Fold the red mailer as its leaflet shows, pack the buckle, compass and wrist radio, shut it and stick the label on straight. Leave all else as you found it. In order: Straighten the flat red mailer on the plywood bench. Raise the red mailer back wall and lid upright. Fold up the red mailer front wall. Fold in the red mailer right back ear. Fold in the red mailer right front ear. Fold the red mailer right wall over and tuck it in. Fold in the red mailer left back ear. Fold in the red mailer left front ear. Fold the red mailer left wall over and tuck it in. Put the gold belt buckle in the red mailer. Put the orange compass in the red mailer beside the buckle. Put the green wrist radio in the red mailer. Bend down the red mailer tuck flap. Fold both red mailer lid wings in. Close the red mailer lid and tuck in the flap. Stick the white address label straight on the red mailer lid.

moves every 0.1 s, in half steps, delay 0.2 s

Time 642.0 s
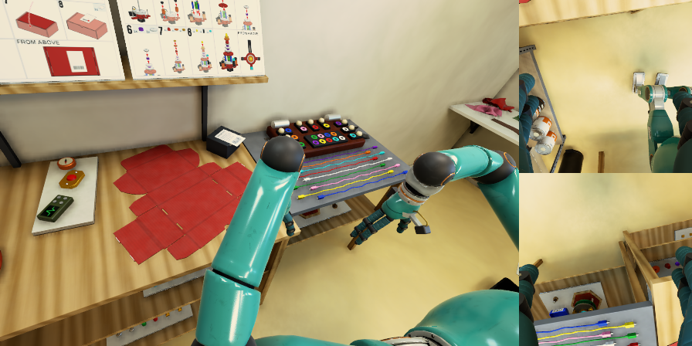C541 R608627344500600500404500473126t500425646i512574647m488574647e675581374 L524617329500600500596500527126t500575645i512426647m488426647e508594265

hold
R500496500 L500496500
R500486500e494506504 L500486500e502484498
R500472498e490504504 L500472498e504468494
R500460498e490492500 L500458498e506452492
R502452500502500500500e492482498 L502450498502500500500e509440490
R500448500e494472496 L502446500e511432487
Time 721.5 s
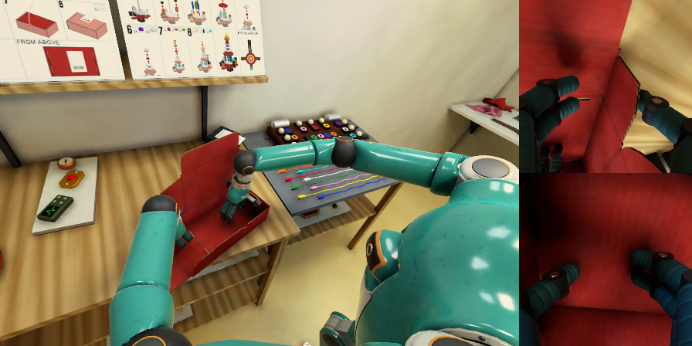C541 R508668383494600502446498416048t500467645i512531646m488533647e584600396 L465659353495592540417474550051t500535646i512467647m488467647e488589261

Ri500509503 L554502503483496481500t500498500
Rt500500501 L555502517481492479500t500497499e502494544
Ri500510504e498502496 L550502532483488483500
L542502540489486487500
Rt500499500i500510503 L530502547494484490500
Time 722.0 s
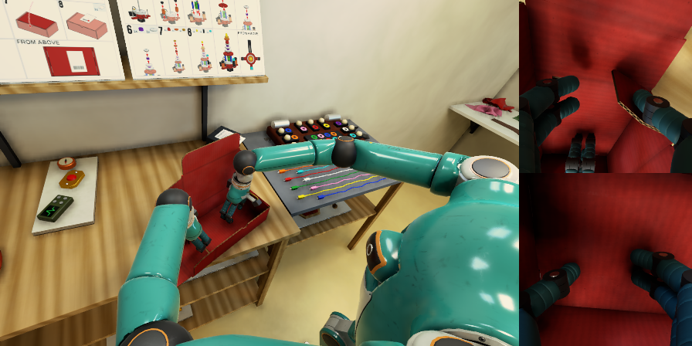C541 R508668383494600502446499416048t500467645i512531646m488533647e585600396 L480659350509596527413495549051t500535646i512467647m488467647e489587264

R504524502 L523504551496484494500
Rt500499500i500511503 L515502553498484496500
Rt500499500 L504502540498488498500
Ri500512503 L490500497500502500500
L480500457504516504500
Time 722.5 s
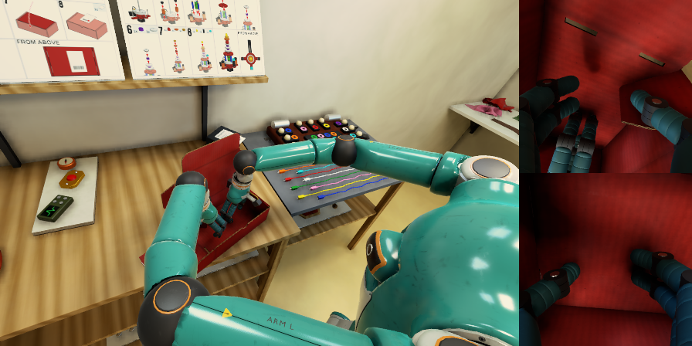C541 R508668383494600502446498416048t500467646i512531647m488533647e584599397 L488660362514596522407505536049t500533645i512467647m488467647e492589278

L473500439506520506500t500501501
Ri500512502 L467500442506520508500
L455500450509518512500e487486441
Ri500513502 L446498457513510515500
Rt500499500 L441494451515496515500
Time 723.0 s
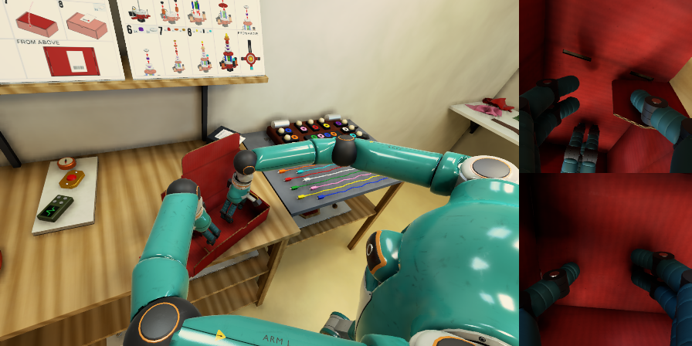C541 R509668383494600502446499416049t500466646i512532647m488533647e585599397 L484659353512596524411500546049t500534646i512467647m488467647e489588268

L443490439515478513500
L456492428514456509500
L470494423516442503500
Ri500513503 L480496419518438501500
Rt500498500 L498500416518444499500
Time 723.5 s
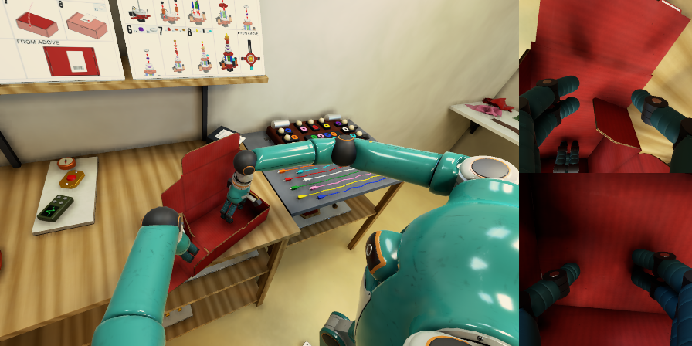C541 R509668383494600503446499416049t500467646i512533646m488533647e585599397 L470657338495593536407483533050t500534646i512467647m488467647e488584247

L538512416512466497500
L567520437
L568514491502498500500
L548504538500498498500e490514531
L523502555498496496500
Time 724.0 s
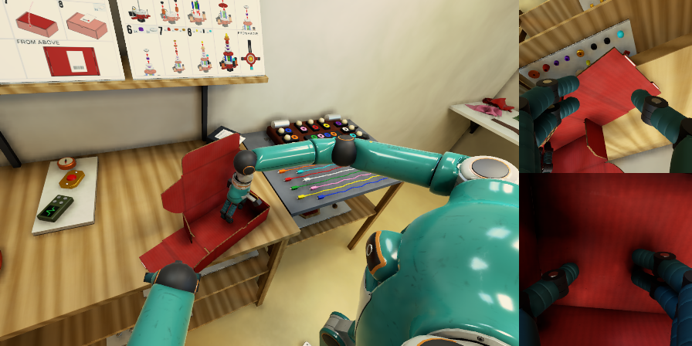C541 R509668383494600503445499416050t500465645i512533646m488533647e585599397 L475658317480588542402481494050t500534646i512467647m488467647e494579224

L499502554496496494500
Ri500514503 L476504549493492488500
L463502552491488486500
L467502558489486485500
L483502563485484485500
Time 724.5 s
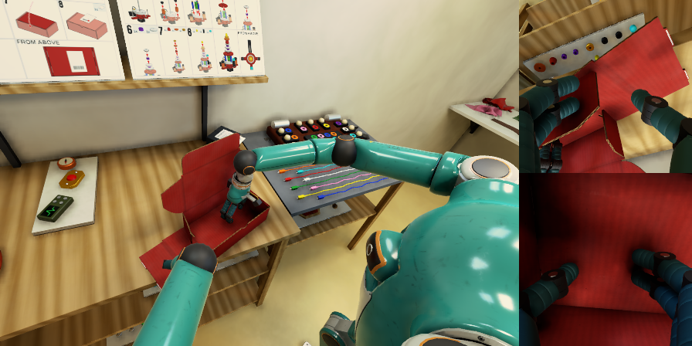C541 R509668383494600503445499416050t500465645i512533646m488533647e585599397 L480659328482590539402485490050t500534646i512467647m488466647e490583235

Rt500501500 L501502566481478485500
L519502561479472487500m500501500
L534502548480470491500
L544500536482472495500m500500499
Ri500514503 L549502528484476497500
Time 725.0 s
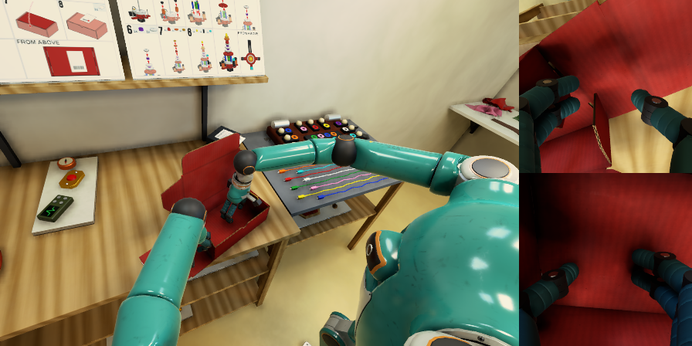C541 R509668383494600503446499416050t500466645i512533646m488533647e585599397 L478659344490597524404497473049t500534646i512467647m488468647e488587258

L537502514490484500500i500498500m500499500
L496504492502504502500i500498499
L459502474514522501500i500497499
Ri500514503 L442504465518530503500
L448504461518530507500e494488422
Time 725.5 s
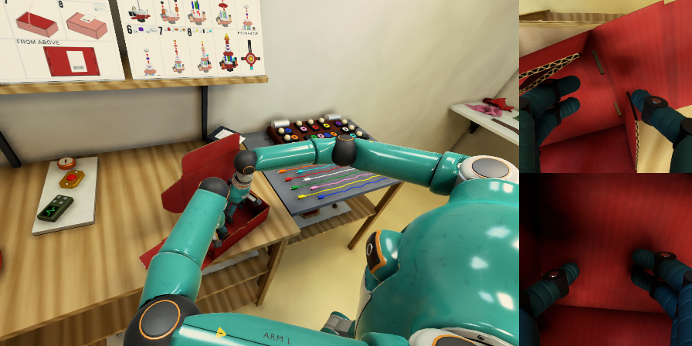C541 R509668383494600502446499416050t500466645i512533646m488533647e585599397 L486659349489599513409495459049t500534646i512468647m488467647e489588269

L463502450521528511500
L479500441521526517500i500501501
L489504436515530527500
L493506438508536538500
L493508442500540544500i500501500
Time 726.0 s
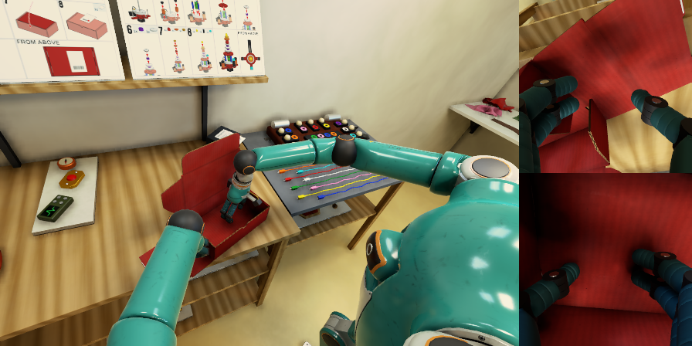C541 R509668383494600503446499416049t500466645i512533646m488533647e585599397 L475659336486593533402491484051t500534646i512466646m488467647e488585246

Ri500515503 L489510446494542546500
L487516447492540548500
L488530453492534542500
Rt500499500 L490552468493522526500
L491560484497510512500
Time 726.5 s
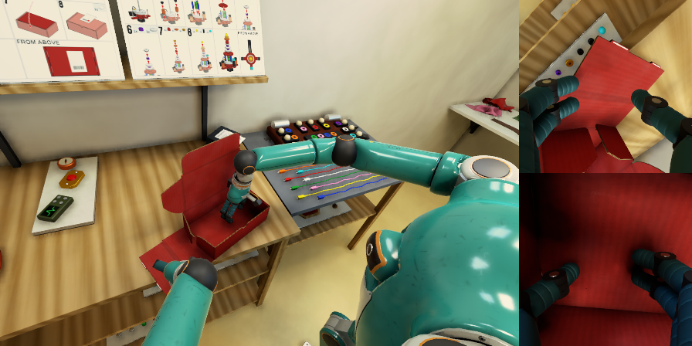C541 R509668383494600502446499416049t500466645i512533646m488533647e585599397 L473661321464583541414453519050t500534646i512467647m488467647e492582229

L494540494
hold
hold
hold
hold
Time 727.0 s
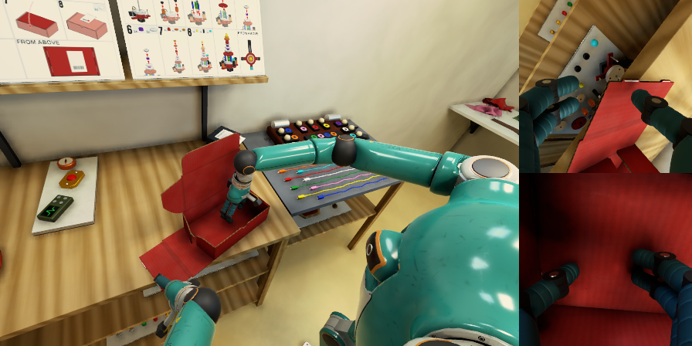C541 R509668383494600502446499416050t500466645i512533646m488533647e585599397 L471670316458580543423443530050t500534646i512467647m488467647e493588226

hold
L498504500
hold
L498504500
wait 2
L481502517
L466498532500498498500
L466476532501486488500
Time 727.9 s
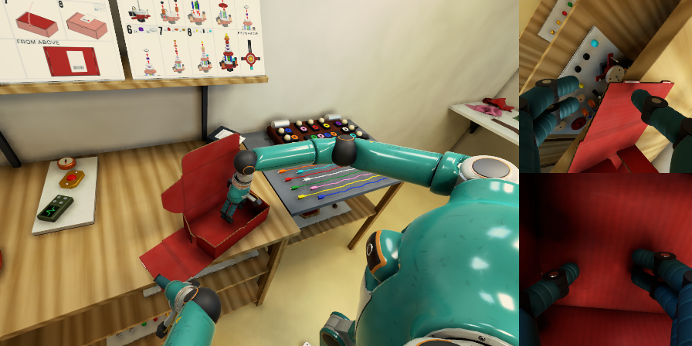C541 R509668383494600502446499416050t500466645i512533646m488533647e585599397 L471671316458580543423443530050t500534646i512467647m488467647e493588226

L475452519505472478500
L489434513505462470500
L498428510502456466500
Ri500516503 L507426518502456466500m500504500
L515428523503456470500
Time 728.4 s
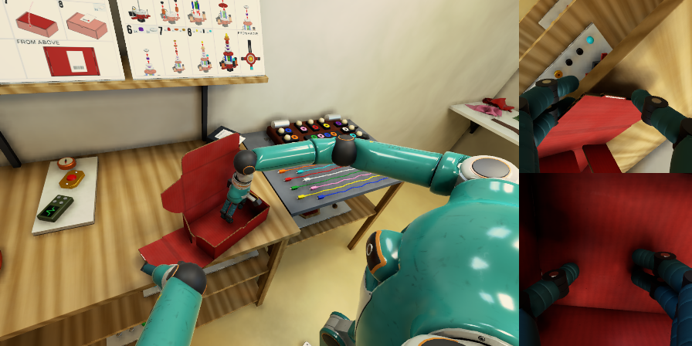C541 R509668383494600503445499416050t500466645i512533646m488533647e585599397 L465662321462585538412455513051t500534646i512467647m488464647e491583231

Ri500515503 L524434533501456472500m500506500
L532442540499458474500m500505499
L540456548499460478500m500504499e489488561
L547468554499462482500
L545482552497464484500
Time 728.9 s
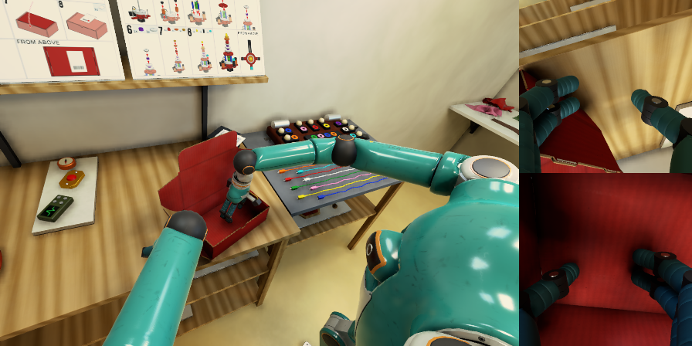C541 R508668383493600503445499416050t500466645i512533647m488533647e584599397 L471644327474593527405480475049t500534646i512467647m488468647e489577239

L540494546497466486500m500499500
L534502542499470486500
L526510537499472488500m500498501
L517518527500478492500m500497501
L509522518500484494500m500496501
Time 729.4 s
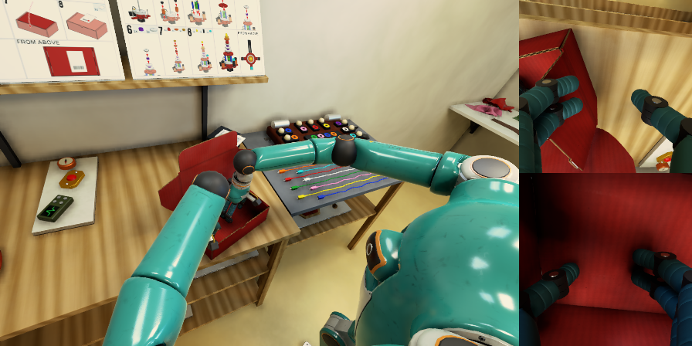C541 R508668383493600503445499416050t500466645i512533647m488533647e584599397 L483639340481596518416493446048t500534646i512467647m488470646e487578256

L503526514498486494500i500498500m500498500
L501526514498488494500
L499524512500490496500i500497500
L495522510502492498500i500495501
L492522508502492500500
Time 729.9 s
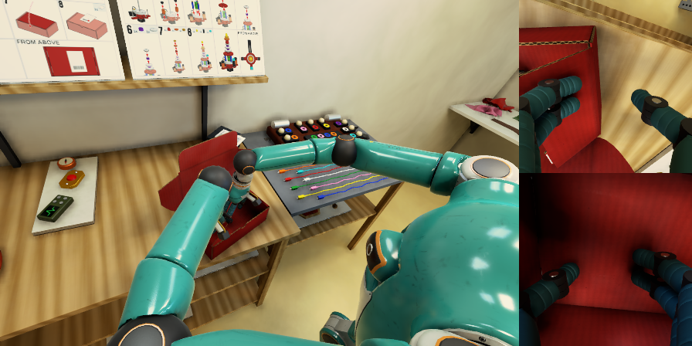C541 R508668383493600503445499416050t500466645i512533647m488533647e585599397 L486644345485598514426498433048t500534646i512470646m488467647e488582263

L494524506500494500500i500493502
L494518504i500492502
L496512504500498502500i500492502
L503514514500498502500i500492502
L509522526500498500500
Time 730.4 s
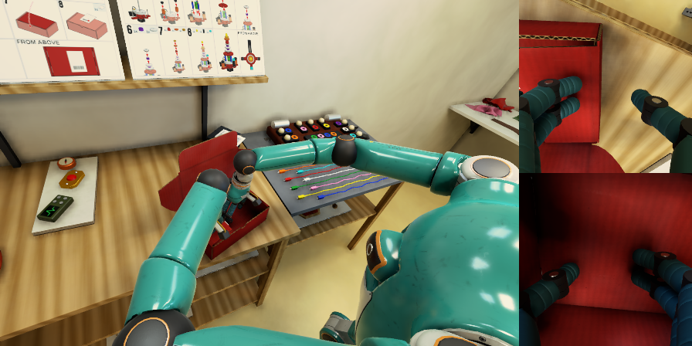C541 R508668383493600503445499416050t500466645i512533647m488533647e584599397 L485648347486598514430500429048t500534646i512469646m488467647e488584265

L514526531500498500500
L513526529i500496501
L505532516i500498500
Ri500514503 L492536500i500499500
L488540491i500501500
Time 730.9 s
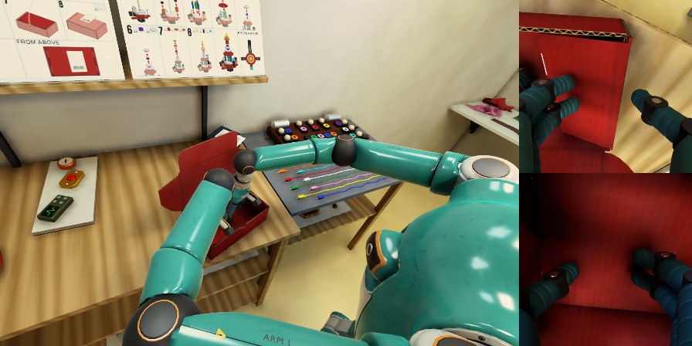C541 R508668383493600503445499416050t500466645i512533647m488533647e584599397 L488653353485598514431500427052t500534646i512463648m488467647e490587271

L485540489i500503500e500510492
L483540489i500504500
L485536489i500505500
L490524493i500505499
L494510496i500505499
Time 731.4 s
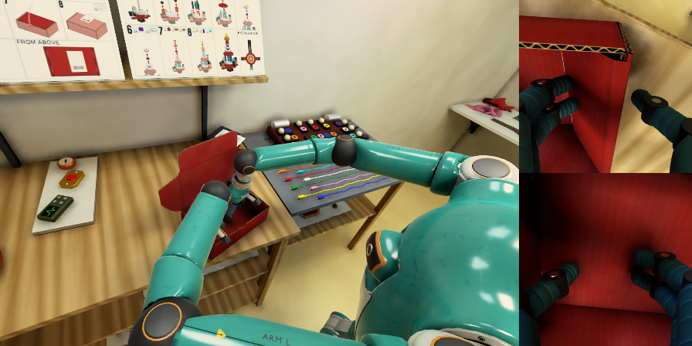C541 R508668383493600503445499416050t500466645i512533647m488533647e584599397 L485662351485598515431500427052t500534646i512463647m488466647e490591270

Lm500501500
L498502500i500504500
Lt500489500i500499500m500499500
Lt500486501i500501500m500501500
Ri500514502 Lt500486500i500511501m500509501
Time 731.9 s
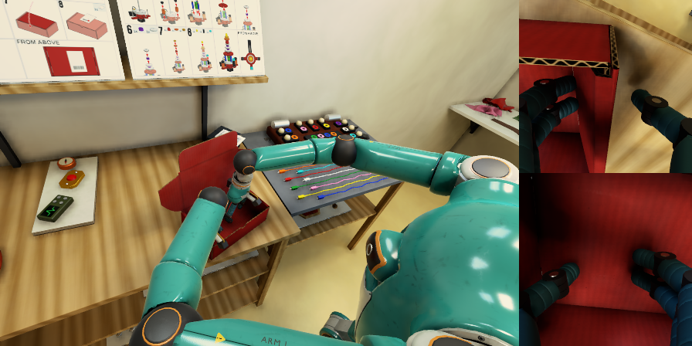C541 R508668383493600503445499416050t500466645i512533647m488533647e584599397 L484665350485598514431500427051t500534646i512465647m488466647e490592269

Lt500485499m500509502
Lt500484497
hold
Lt500491498i500506499
Lt500488496
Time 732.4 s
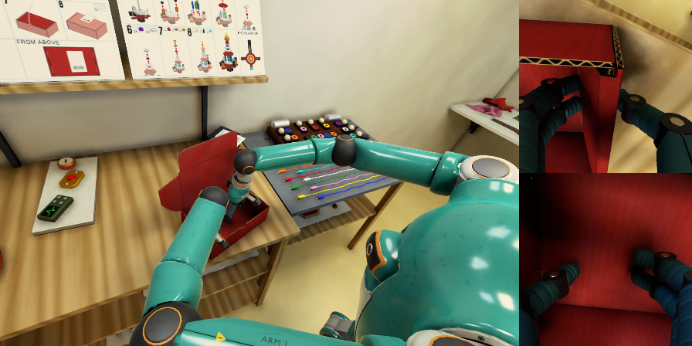C541 R508668383493600503445499416050t500466645i512534647m488533647e584599397 L485665350485598515431500428024t500512645i512470649m488471649e490592269

Rt500498501 Lt500483494
hold
Lt500496498
Ri500513503 Lt500495496
Lt500493494
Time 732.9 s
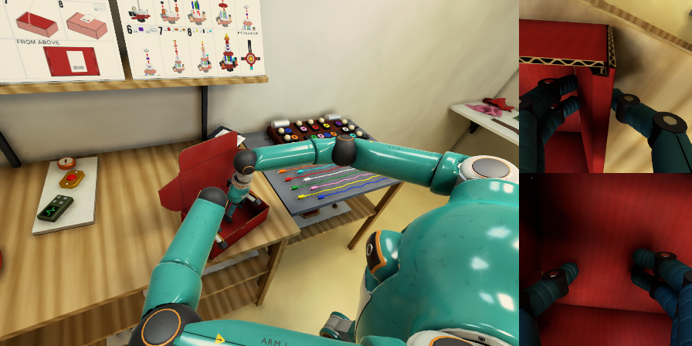C541 R508668383493600503445499416051t500465646i512534646m488533647e584599397 L484665350485598515431500427023t500507646i512467649m488468649e490592269

Rt500499500 Lt500496498i500508497m500510496
Rt500500499 L498502500t500487495i500515496m500517495
L496500500t500478489i500521493m500523492
L496498500t500475486i500522493m500524492
L498496500
